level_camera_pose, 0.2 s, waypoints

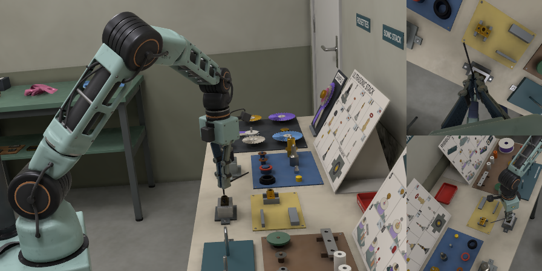R 1 558 1284, 0 100 1, 64 1 -77, 3. Base. Camera 646, -3 31 95, 100 10 0
R500639571500600501564501423003 B500500500

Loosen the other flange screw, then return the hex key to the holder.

R501639571500600500524500403000
